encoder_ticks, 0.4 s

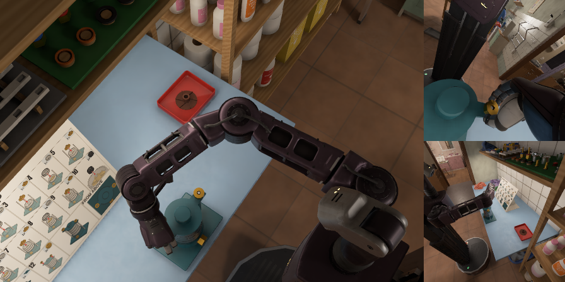R joints 94 0 -99 73 134 -79 -88, 392 134 171, 0 -1 -100, -90 43 0, 21, tips 13 22 104, 20 56 105, 5 55 104, -9 36 47, -18 35 43. Torso joints 676. Base. Camera 160 277 1305, 24 -33 -91, -81 -59 1
3114,2048,916,2879,3569,1147,1043,21,13,22,104,20,56,105,5,55,104,-9,36,47,-18,35,43,676,0,0,2048

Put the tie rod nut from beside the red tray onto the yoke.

3132,2167,892,3088,3458,1439,1449,6,13,32,102,19,50,104,5,51,103,-9,35,47,-18,35,43,681,0,0,2048
